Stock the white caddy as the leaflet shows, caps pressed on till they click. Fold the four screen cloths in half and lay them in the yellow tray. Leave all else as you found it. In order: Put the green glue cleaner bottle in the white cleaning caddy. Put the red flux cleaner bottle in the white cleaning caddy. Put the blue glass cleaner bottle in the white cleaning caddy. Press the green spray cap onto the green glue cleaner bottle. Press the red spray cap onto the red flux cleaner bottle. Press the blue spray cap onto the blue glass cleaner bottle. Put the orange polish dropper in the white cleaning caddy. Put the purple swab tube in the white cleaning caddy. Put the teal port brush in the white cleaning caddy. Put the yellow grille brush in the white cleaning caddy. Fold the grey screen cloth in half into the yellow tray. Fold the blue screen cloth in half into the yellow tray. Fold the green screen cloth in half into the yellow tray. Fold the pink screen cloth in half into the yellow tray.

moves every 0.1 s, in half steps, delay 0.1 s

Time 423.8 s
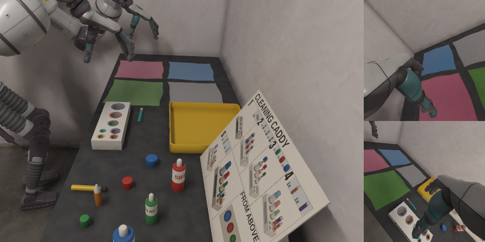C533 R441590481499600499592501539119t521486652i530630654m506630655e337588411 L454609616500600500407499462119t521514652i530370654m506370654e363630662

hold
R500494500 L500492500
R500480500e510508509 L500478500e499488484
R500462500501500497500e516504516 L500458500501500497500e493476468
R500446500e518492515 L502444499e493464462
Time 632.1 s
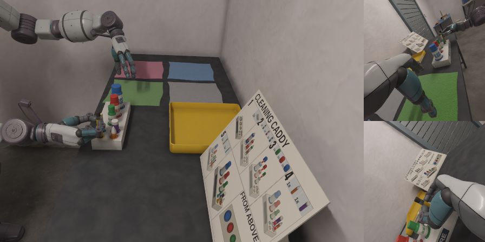C533 R440633442574500567567506426003t525540633i527571635m509556579e273640399 L440632544514596478450526582119t521514652i530370654m506370654e313602594

R500502500e506498475
Re501500491
R501502502e501500502
R501504502e499500504
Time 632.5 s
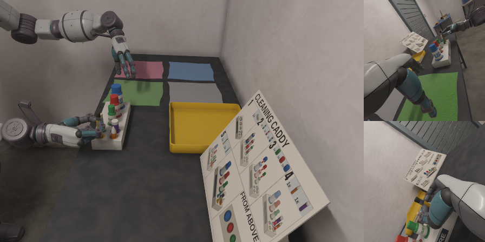C533 R440634442574500567567506426003t525540633i527571635m509556579e273640396 L440632544514596478450526582119t521514652i530370654m506370654e313602594

R500506500e498500505
R500506500e498500505
R500506500e498502507
R500506500e498502507
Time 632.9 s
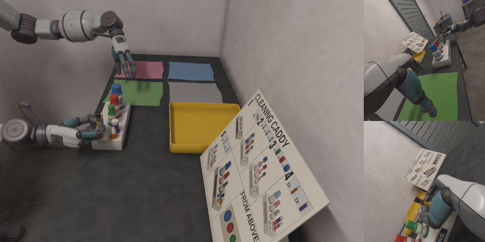C533 R440635442574500567567506426003t525540633i527571635m509556579e273640397 L440632544514596478450526582119t521514652i530370654m506370654e313602594

R500506500e496500508
R500504500e497500510
R500508500e497500510
R499512498e496500508
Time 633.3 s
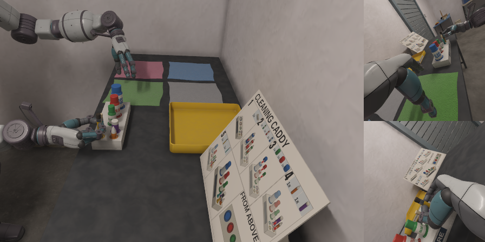C533 R440636442574500567567506426003t525540633i527571635m509556579e273640399 L440632544514596478450526582119t521514652i530370654m506370654e313602594

R500506500e499500509
R500506500e497500510
R500508500e497500510
R500506500e499500509
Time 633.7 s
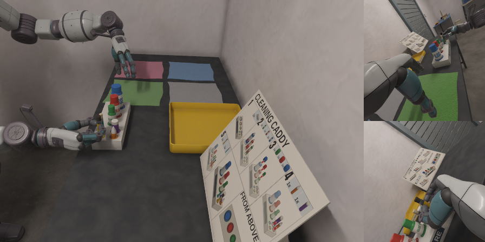C533 R440638442574500567567506426003t525540633i527571635m509556579e272640401 L440632544514596478450526582119t521514652i530370654m506370654e313602594

R500508500e497500510
R500508500e497500510
R500506500e499500509
R500508500e497500510
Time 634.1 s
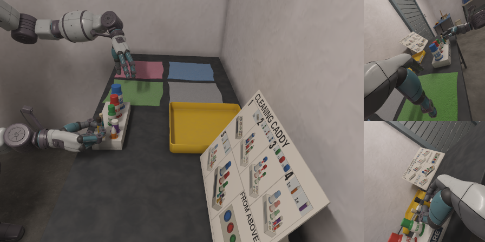C533 R440639442574500567567506426003t525540633i527571635m509556579e272640403 L440632544514596478450526582119t521514652i530370654m506370654e313602594

R500508500e497500510
R500506500e497500510
R500508500e497500510
R500508500e498500511
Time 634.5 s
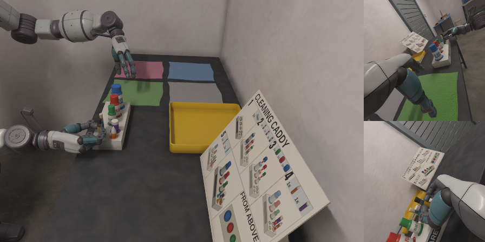C533 R440641442574500567567506426003t525540633i527571635m509556579e271640406 L440632544514596478450526582119t521514652i530370654m506370654e313602594

R500506500e498500511
R500506500e499500509
R500508500e499500509
R500500500e499500503
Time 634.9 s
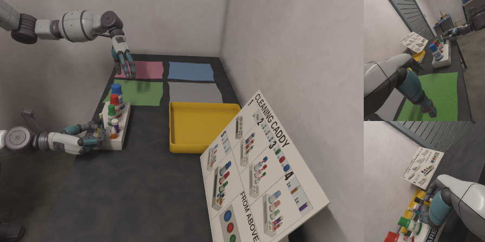C533 R440642442574500567567506426003t525540633i527571635m509556578e271640407 L440632544514596478450526582119t521514652i530370654m506370654e313602594

Re498500501
Rt500505498i500497499
hold
hold
